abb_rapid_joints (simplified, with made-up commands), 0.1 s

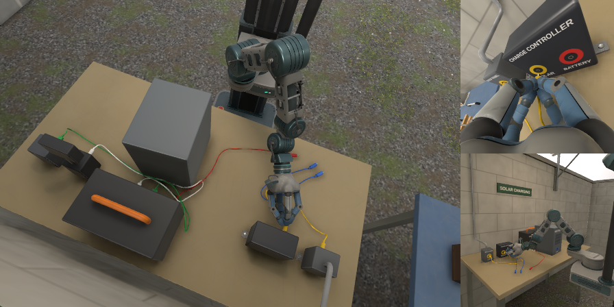R joints 10 -52 38 118 24 -38 -155, 711 263 62, 84 34 -42, -39 -15 -91, 2, tips 0 -7 160, 10 0 161, 0 13 155, -13 0 156. Torso joints 540. Base. Camera 937 54 922, -43 -4 -90, -27 96 9
MoveAbsJ [9.7,-52.2,38.3,118.3,24.2,-37.9,-155.5], v10, fine, tool0;
g_MoveTo 1.7;
Set_thumb [0.0,-7.4,159.8];
Set_index [10.4,0.0,160.6];
Set_middle [0.0,13.4,155.1];
Set_ring [-13.5,0.0,155.9];
Set_torso [539.6];
Set_base [0.0,0.0,0.0];

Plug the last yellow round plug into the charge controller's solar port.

MoveAbsJ [8.6,-52.2,39.9,118.5,27.8,-39.9,-152.9], v80, fine, tool0;
g_MoveTo 0.0;
Set_thumb [0.0,5.7,152.9];
Set_index [-9.5,0.0,149.6];
Set_middle [0.0,6.5,151.4];
Set_ring [-5.4,0.0,151.7];
Set_base [0.1,0.0,0.0];
